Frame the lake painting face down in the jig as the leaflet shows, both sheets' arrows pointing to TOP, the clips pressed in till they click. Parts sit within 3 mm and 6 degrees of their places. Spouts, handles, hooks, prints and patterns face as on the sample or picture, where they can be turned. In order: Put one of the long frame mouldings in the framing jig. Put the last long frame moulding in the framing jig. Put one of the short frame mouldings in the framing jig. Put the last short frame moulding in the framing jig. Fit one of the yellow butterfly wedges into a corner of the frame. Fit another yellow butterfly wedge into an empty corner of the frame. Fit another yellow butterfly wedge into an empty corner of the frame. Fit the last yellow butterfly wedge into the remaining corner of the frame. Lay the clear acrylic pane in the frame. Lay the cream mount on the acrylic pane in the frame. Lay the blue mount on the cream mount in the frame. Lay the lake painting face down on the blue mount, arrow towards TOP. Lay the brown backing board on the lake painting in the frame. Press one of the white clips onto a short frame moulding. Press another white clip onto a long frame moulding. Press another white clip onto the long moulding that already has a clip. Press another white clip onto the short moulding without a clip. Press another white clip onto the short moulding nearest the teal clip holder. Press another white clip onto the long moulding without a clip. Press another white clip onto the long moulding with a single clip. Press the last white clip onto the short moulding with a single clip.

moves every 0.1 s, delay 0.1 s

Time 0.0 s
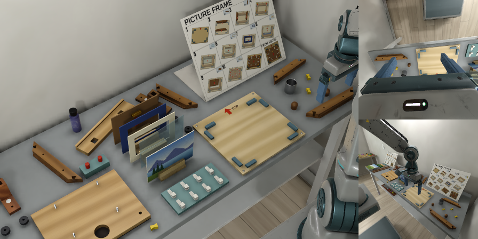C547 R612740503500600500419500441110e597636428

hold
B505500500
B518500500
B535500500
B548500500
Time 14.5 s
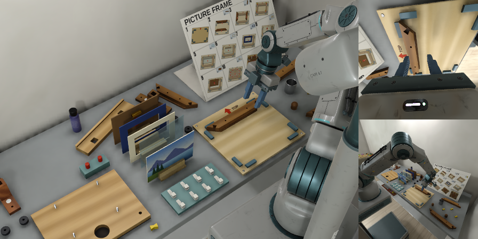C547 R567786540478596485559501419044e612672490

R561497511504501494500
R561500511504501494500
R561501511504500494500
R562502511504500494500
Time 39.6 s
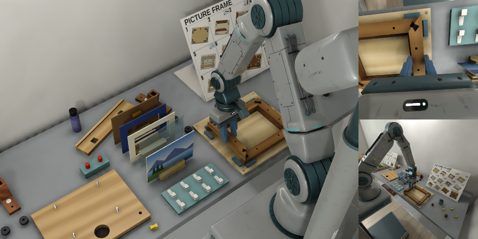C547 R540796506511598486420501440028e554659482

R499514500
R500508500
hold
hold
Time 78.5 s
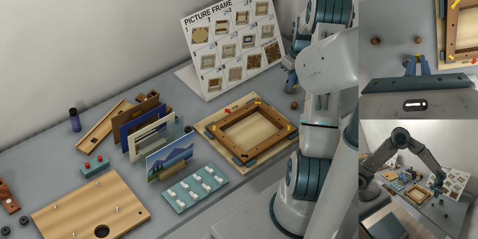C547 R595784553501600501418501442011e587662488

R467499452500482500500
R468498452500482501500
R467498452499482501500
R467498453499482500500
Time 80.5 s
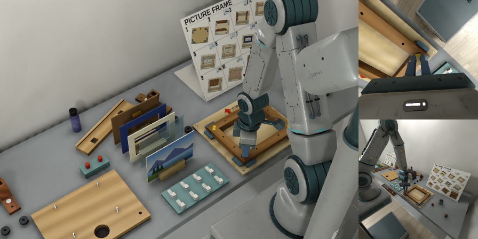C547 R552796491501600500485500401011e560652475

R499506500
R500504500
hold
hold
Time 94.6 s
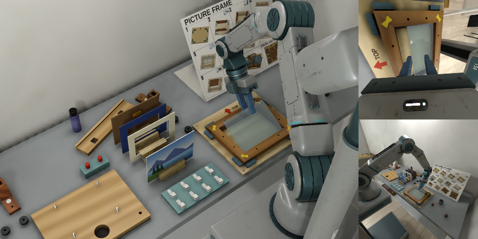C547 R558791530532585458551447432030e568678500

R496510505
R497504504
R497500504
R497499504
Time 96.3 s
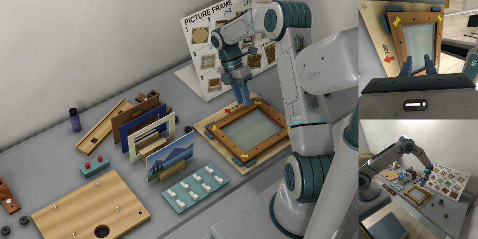C547 R554784534532585458551448432030e567677499

R480490491504500502500
R467483485506500504500
R457478482507500506500
R452476479508500507500
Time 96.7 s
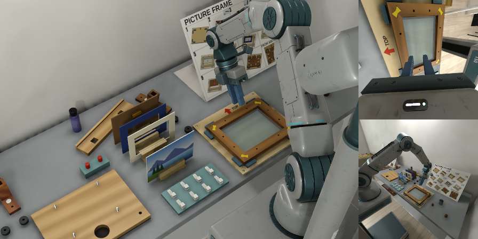C547 R545780530528589463553454429023e564669493

R450476478509500507500
R449477478509501507500
R448479478509500507500
R448481478509500507500
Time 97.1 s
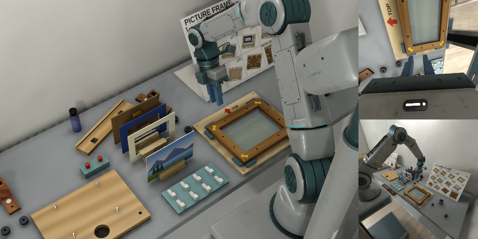C547 R525770522519595475557468424023e559659483

R448482477509500507500
R447484477509500507500
R446486477509500508500
R447488478509500508500
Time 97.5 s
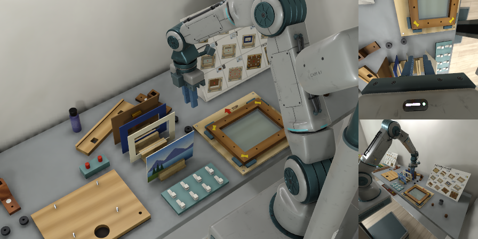C547 R504763513510599487559483421023e553653474

R450489479509500507500
R459491482508500506500
R470493487505500504500
R485496494503500502500
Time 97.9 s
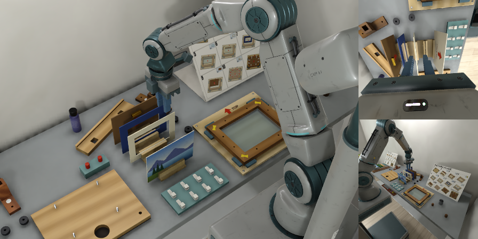C547 R485759504501600499560498420023e547651468

R494499499501500501500
R500500500
hold
hold
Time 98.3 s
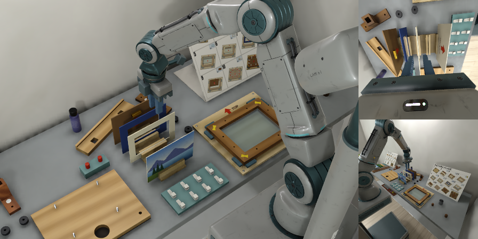C547 R482759504500600500560500420023e547651467

hold
R499510499
R497521499
R496532498
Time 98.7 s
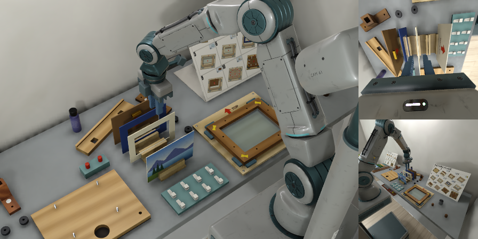C547 R482762503500600500560500420023e545652468

R496536498
R498532499
R499524500
R500513500
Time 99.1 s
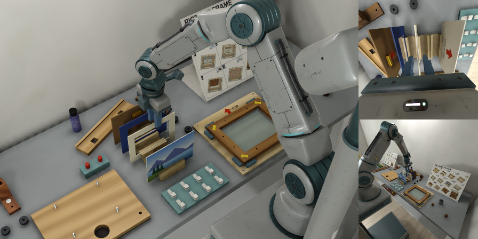C547 R481775503500600500560500420023e540658472

hold
hold
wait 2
R500500500500500500477
hold
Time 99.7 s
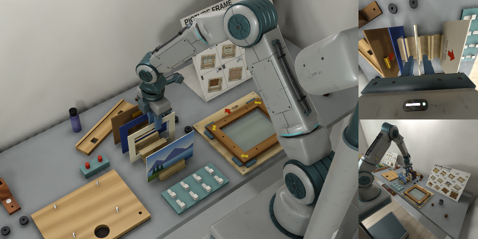C547 R481776503500600500560500420023e540658473

hold
hold
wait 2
R501489500
R503477502
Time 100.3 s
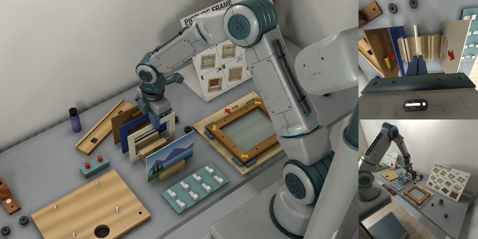C547 R481776503500600500560500420002e540658472

R511464508
R521461516
R533469526
R542482532
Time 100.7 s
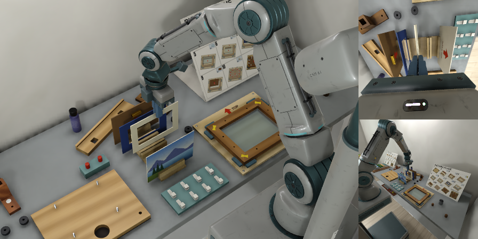C547 R486762507500600500560500420002e549651469

R547493535
R548497536
R548499536
R548499535e527501512
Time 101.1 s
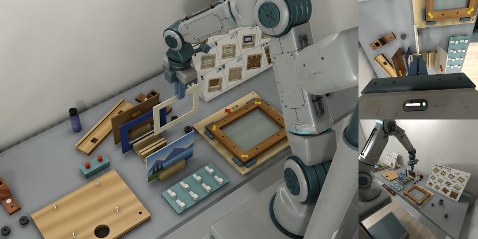C547 R505759521500600500560500420002e560650472

R550496530498498497500
R553494522495496493500
R551492508491494489500
R548494496488492486500
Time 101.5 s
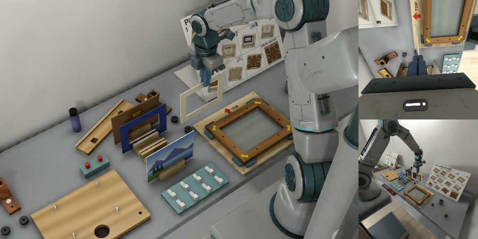C547 R525758532506600496563493422002e568651476

R546503490486490484500
R545515489485490484500
R542528489484491485500
R539534490486492487500
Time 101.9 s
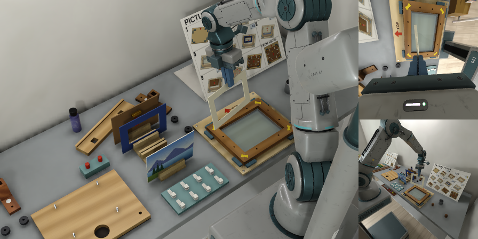C547 R544760528528594479568465435002e568655482

R531532492489494490500
R521524495492495493500
R511513497
hold
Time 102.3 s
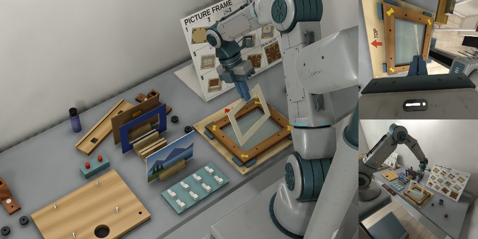C547 R555772525541585468567448447002e567663489

R500500500500500500500
R499499500
hold
R500503500500501500500
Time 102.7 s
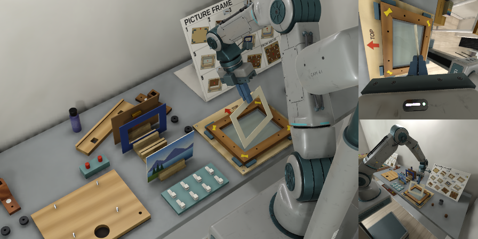C547 R555772525542585468567447447002e567663489

R502510500500502500500
R503513500500503500500
R505509499500504500500
R505503498500505500500
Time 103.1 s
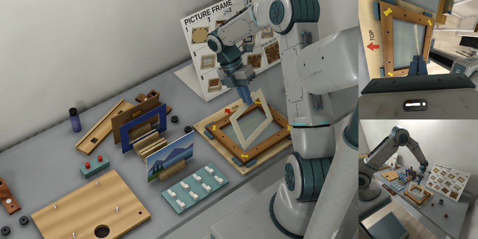C547 R556776525541585467565447446002e568665491

R506501498500506500500
R506501498500506500500
R506501498500506500500
R506500497500506500500
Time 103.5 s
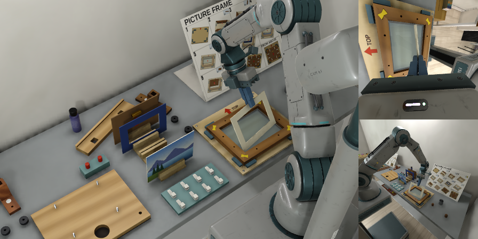C547 R559777524538585464561447440002e569665491

R505501497500506500500
R506501498500506500500
R506501498500506500500
R506501498500506500500
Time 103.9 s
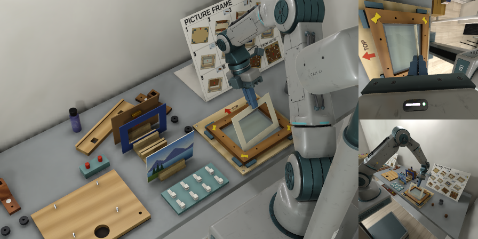C547 R561777523535585461556448436002e571665491

R505501497500506500500
R504500498500504500500
hold
R501500500
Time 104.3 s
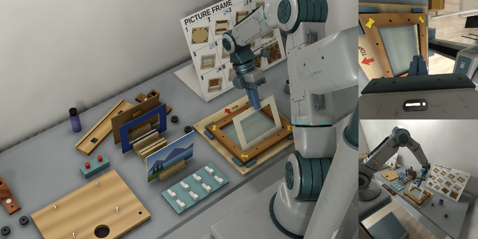C547 R563777523532585459551448432002e573664491

hold
hold
R500500500500501500529
hold
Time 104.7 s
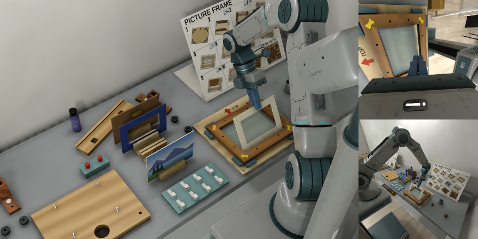C547 R563777523532585459551448432002e573665491

hold
hold
R499501501
R496507505
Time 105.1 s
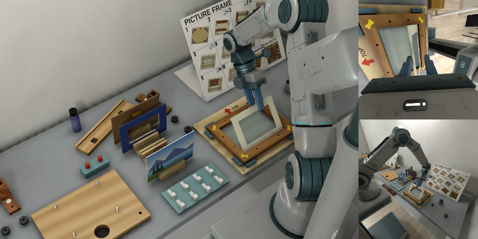C547 R563778523532585458551448431031e573665491

R493514510
R490521514
R489525514
R491526512
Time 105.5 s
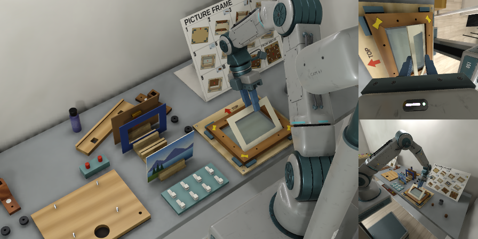C547 R559785527532585458551447432031e570672497

R493524510
R495520507
R496515505
R497508505
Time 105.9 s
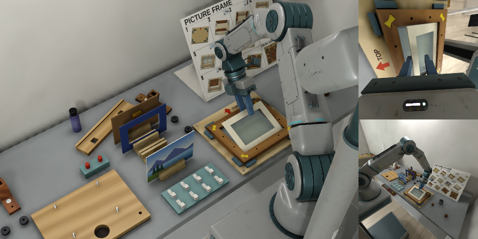C547 R557793530532585458551447432031e568679501

R497503505
R497500505
R497500504
R497499504
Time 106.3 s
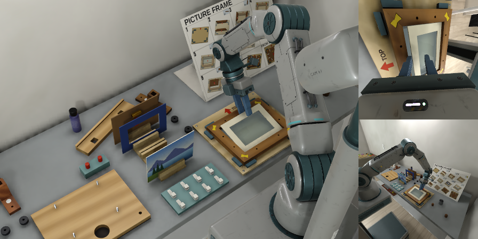C547 R556794532532585458551448432031e567681502

R496498504
R496491504
R497483504
R498477503
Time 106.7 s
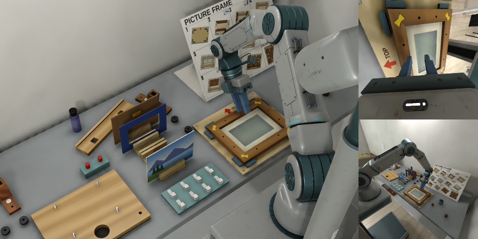C547 R554791534532585458551448432031e567680501

R499477501
R500485500499500500500
hold
R500499500
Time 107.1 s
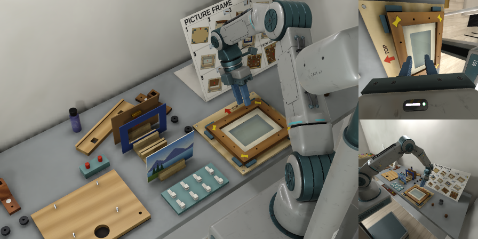C547 R554785534532585458551447432031e567677500

hold
hold
hold
R491497498502500501492
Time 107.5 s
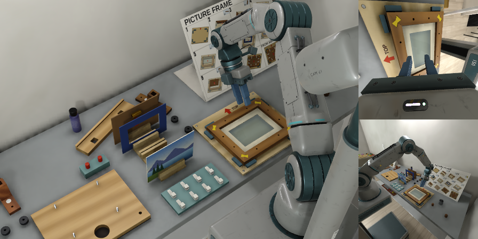C547 R554784534532585458551447432031e567677500

R481492495503500502500
R468485491505500504500
R460482488506500505500
R454479487508500506500
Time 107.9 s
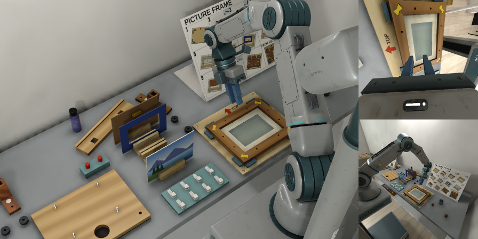C547 R543779531528589463553454429023e564671495

R452478486508500506500
R451478487508500506500
R450480487508500506500
R450482487508500506500
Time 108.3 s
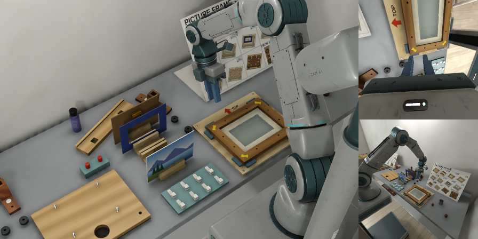C547 R524771526520594474556467424023e559663488

R449483486508500507500
R449484486508500507500
R448485486508500507500
R448487486508499506500
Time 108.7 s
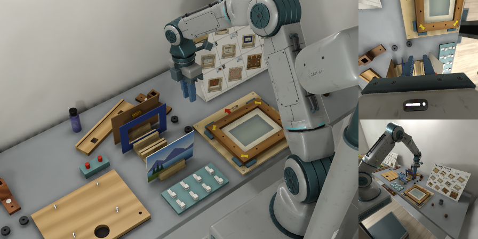C547 R503764521512598484559481421023e552659481

R448488486509500506500
R449490487509500506500
R452490488508500506500
R462493490506500505500
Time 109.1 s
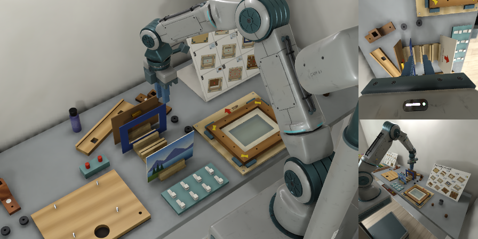C547 R483760515504600496560495420023e545657475

R473495493504500504500
R486497496
hold
hold
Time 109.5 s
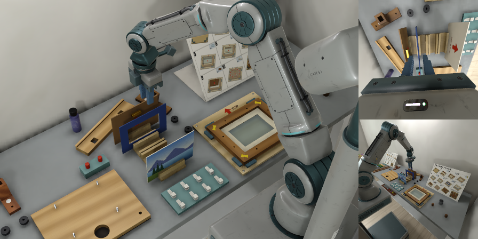C547 R475759513500600500560500420023e542657473

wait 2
R499510500
R498520499501500501500
R497532498
R497535498
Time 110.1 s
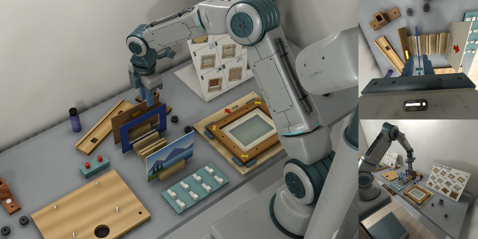C547 R475764513500600500560500420023e540660475

R498533499
R499525500
R500513500
hold
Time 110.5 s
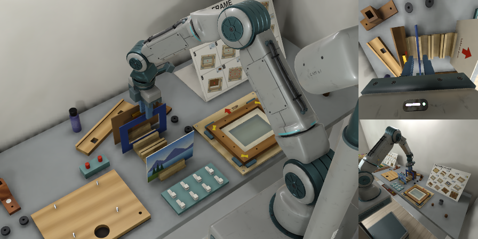C547 R474776513500600500560501420023e536664478

R500500500
R500500500
hold
R500500500500500500478
hold
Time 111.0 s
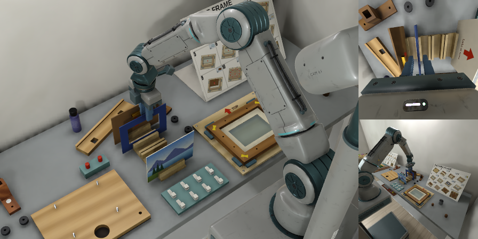C547 R474776512500600501560501420021e536664478

hold
hold
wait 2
R500489500
R502477502
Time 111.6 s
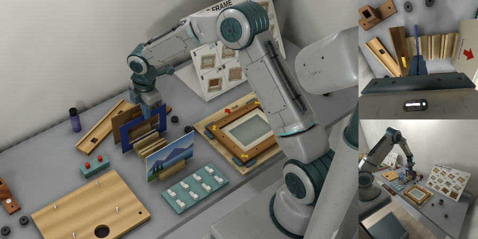C547 R474775512500600500560500420002e537664477

R510465508
R520462515
R532469524
R540481529
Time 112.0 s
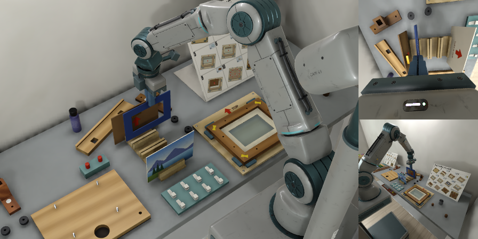C547 R481761518499600501560501420002e545657475

R545492534
R546496535
R547498535
R547498534
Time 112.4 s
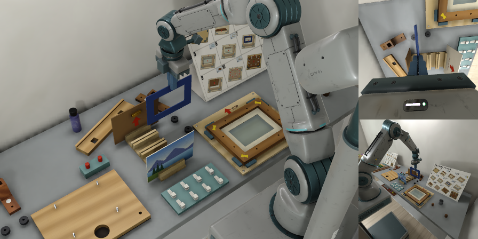C547 R499759531499600500560501420002e555656479

R549497530499499498500
R551495523497498496500
R551492507494495492500
R549491492490493488500
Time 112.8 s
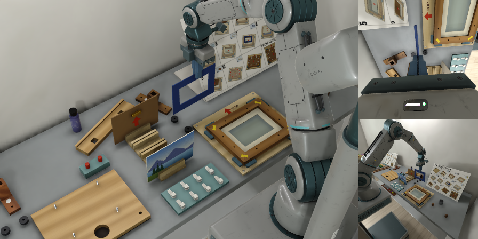C547 R519757541505600496562494422002e564655481

R547495482488492486500
R546502480487492486500
R546511479487492486500
R545518480487492487500
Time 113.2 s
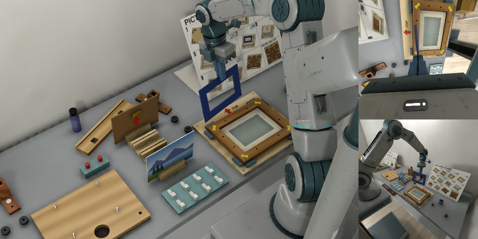C547 R538758533524595482567470432002e566655481

R542527481487493488500e505513515
R538532484488494490500
R529530487491495492500
R519522491494496494500
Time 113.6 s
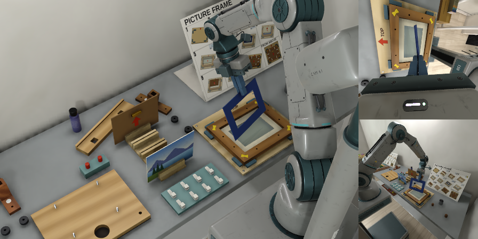C547 R553769526539587470567450445002e568661488

R509512495
hold
hold
R500499500
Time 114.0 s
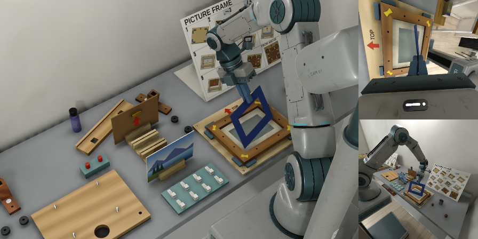C547 R556772525542585468567447447002e567663489

hold
R501503501
R501510501499502501500
R502513500499503501500
R504509499500505500500
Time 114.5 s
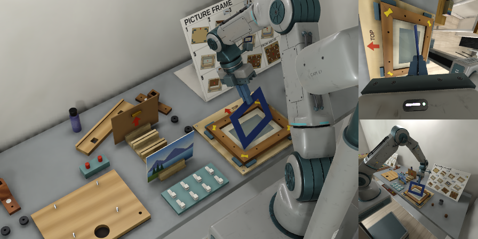C547 R556775525541585467566447446002e568665491

R506503498500506500500
R506500497500506500500
R507500498500506501500
R506500497500506500500
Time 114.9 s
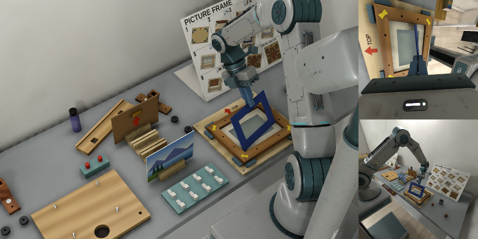C547 R558776525538585464562448441002e569665491

R506500497500506500500
R505501498500506500500
R506501498500506500500
R506501497500506500500
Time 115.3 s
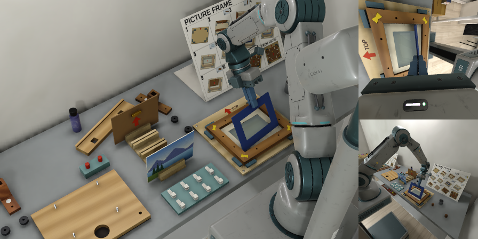C547 R561777524535585461556448436002e571664491

R505500497500505500500
R505500498500505500500
R504500498500504500500
R503500499
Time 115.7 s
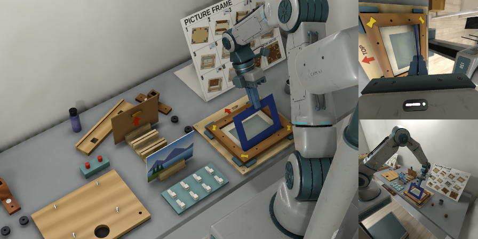C547 R563777523532585459552448432002e573664491

hold
hold
hold
R500500500500500500529
hold
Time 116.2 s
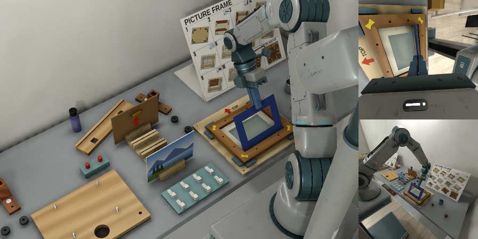C547 R563777523532585459552448432002e573664491

hold
hold
R498504503
R494511508500501499500
